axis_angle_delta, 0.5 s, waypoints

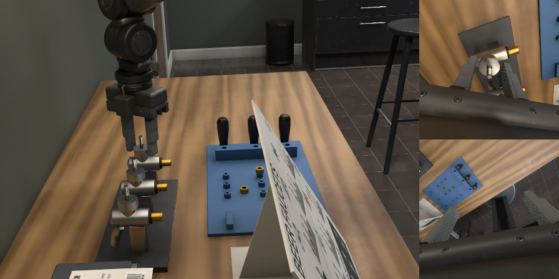R 457 20 511, 0 0 -100, 0 -100 0, 110. L 568 423 111, 0 0 -100, -99 17 0, 41. Camera 67 1291 552, 35 -85 -40, -93 -36 -5

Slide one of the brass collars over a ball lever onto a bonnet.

right position: 0.0 0.0 0.0
left position: -1.1 -0.4 4.9; gripper: 3.1
